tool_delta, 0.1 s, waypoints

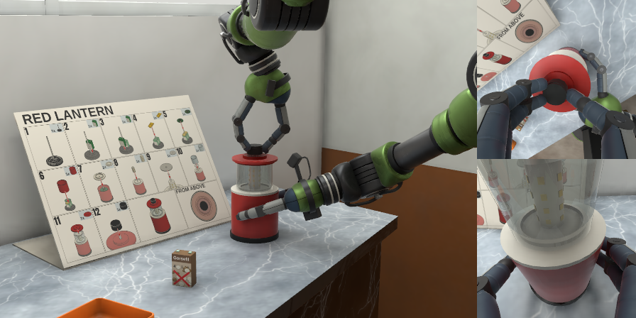R 42 378 1297, -77 38 51, 56 1 83, 88, tips 0 -52 145, 12 53 147, -12 53 147. L 36 245 1303, -19 98 -1, 98 19 10, 22, tips 0 20 144, 12 -20 146, -12 -19 146. Base. Camera 1095, 0 21 98, 100 0 0

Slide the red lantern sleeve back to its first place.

R499500500500500500486t500535496i500471498m500471499 L500499500498518599486t500479491i500517494m500515495 B500499500
